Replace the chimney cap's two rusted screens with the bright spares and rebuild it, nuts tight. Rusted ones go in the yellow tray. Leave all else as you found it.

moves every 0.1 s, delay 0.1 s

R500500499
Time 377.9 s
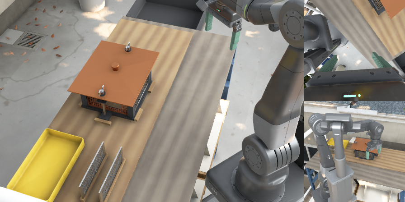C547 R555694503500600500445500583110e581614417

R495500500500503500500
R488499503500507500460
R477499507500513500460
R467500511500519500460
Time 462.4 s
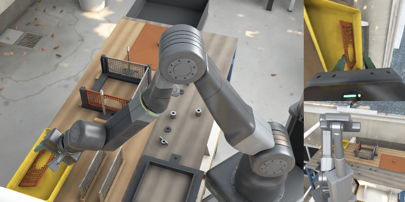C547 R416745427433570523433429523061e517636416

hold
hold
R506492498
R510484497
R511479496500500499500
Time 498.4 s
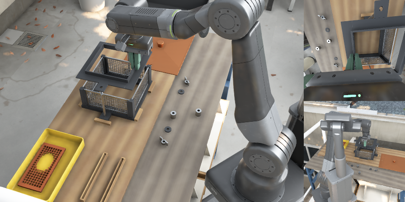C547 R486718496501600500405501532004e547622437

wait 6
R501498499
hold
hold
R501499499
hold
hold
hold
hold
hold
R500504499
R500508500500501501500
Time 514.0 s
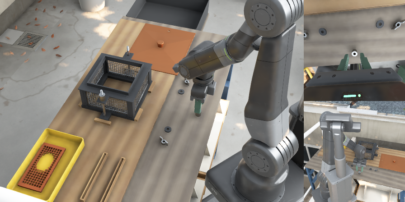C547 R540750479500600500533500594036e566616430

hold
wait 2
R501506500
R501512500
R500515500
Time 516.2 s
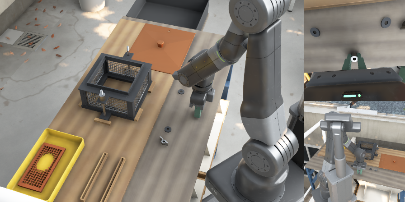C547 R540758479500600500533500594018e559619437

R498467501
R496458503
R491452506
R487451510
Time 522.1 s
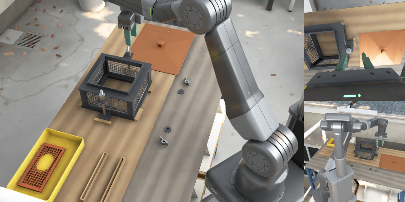C547 R483718535500600500533500594046e534637461

R531501540
R531505540
R531511538
R530517536
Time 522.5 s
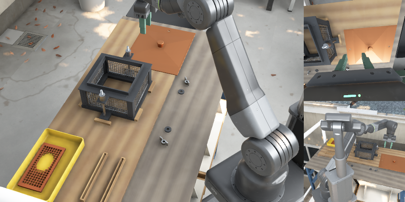C547 R496719553500600499533501594046e537641470

R526525533
R522532529
R516537520
R510536512
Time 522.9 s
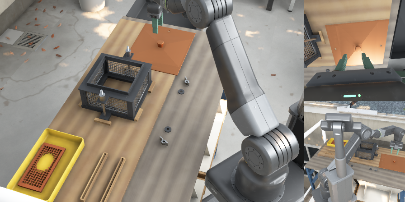C547 R506731567500600499533501594046e539649482

R505529505
R502522501
R501515499
R500509499
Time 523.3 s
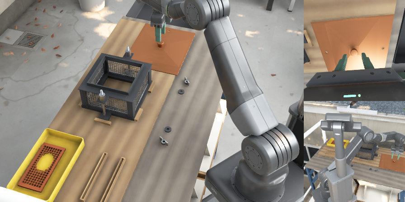C547 R508743569500600500533500594046e539654487

hold
hold
hold
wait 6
R500505498
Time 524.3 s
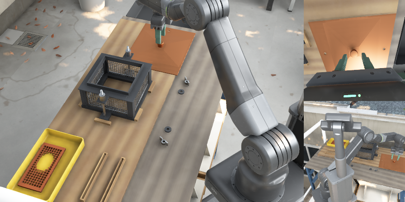C547 R508745569500600500533500594046e539655487

R500511497
R500514497
R500513498
R500510499
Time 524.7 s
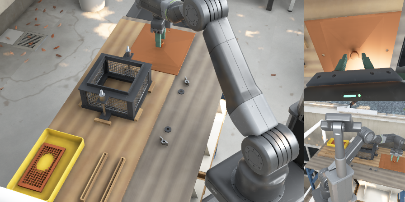C547 R508750569500600500533500594046e538656488

R500507499
hold
hold
R500499499501500500460
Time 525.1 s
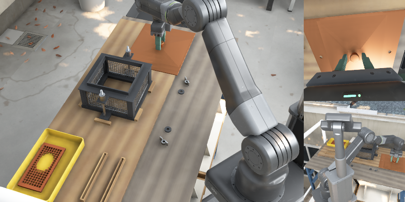C547 R508753569500600500533500594046e538657488

R500499499500500500460
R500499499500500500460
hold
R500499498500500500473
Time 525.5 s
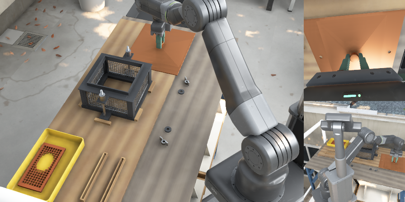C547 R508753569500600500533500594027e538657488

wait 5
R500490498
R500479498
R499463498
R499451497
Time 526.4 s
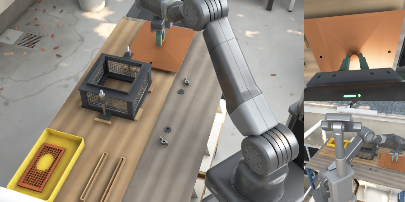C547 R508747569500600500533500594027e538656487

R497445494
R495444491
R491446485
R488450480
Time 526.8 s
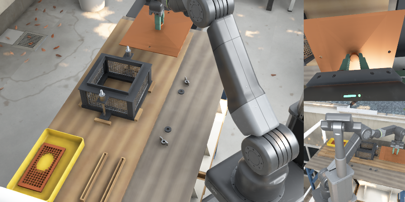C547 R506722565500600500533500594027e541647480

R483458471
R478468462
R475482456
R473492453
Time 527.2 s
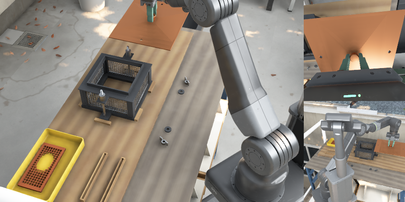C547 R499709553500600500533500594027e540641471

R472497452
R472498452
R472498452
R472498452
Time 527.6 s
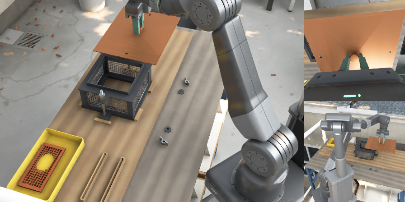C547 R487708532500600500533500594027e539633458

R472498452
R473499453
R475501456
R478503461
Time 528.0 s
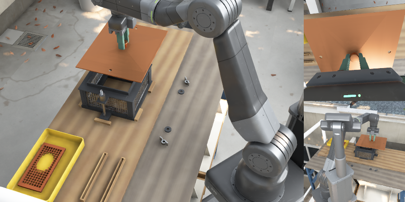C547 R474709512500600500533500594027e537630448

R485508472
R492512483
R497512493
R500508498
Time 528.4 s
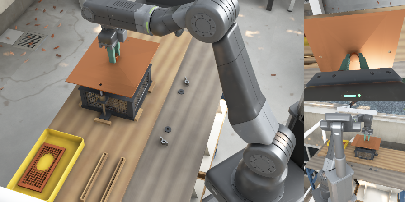C547 R468713501500600500533500594027e535629442

R501503500
hold
R501498499
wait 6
R502498500
hold
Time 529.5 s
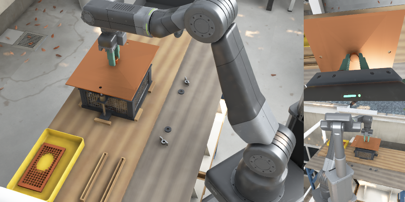C547 R468715501500600500533500594027e535629443

hold
hold
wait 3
R502503500
R502508500500499500500
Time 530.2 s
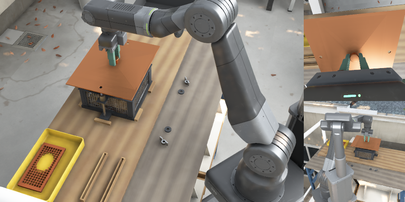C547 R468716502500600500533500594027e535629443

R501508500
R501505499
R501503499
hold
